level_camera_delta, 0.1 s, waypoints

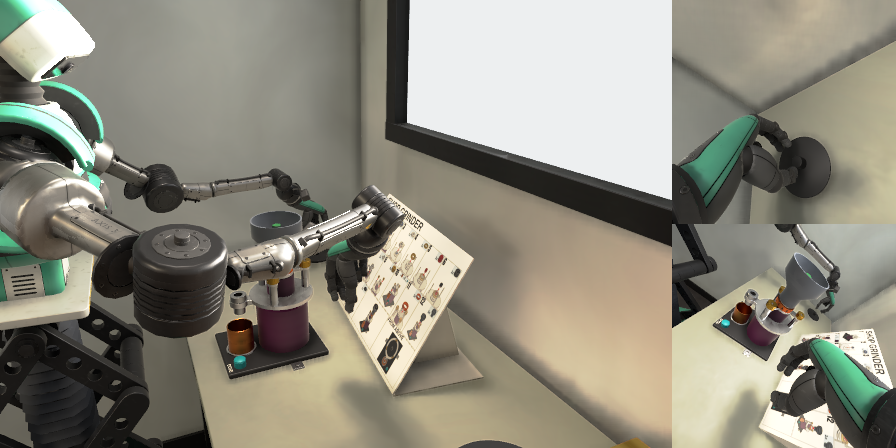R 3 449 824, 0 100 -1, -37 0 93, 30, tips 15 24 125, 23 69 125, 6 69 125, -10 40 66, -22 39 59. L -77 583 1466, 0 100 0, -80 0 -60, 31, tips 15 -24 124, 24 -69 125, 6 -70 125, -10 -40 66, -21 -39 60. Base. Camera 651, -1 35 94, 100 2 0

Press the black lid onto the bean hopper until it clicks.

R500499500501499500499t500500499i500500500m500500500r500500498l500500500 L498519500500501499499t500500500i500500500m500500500r500500500l500500500 B500500500
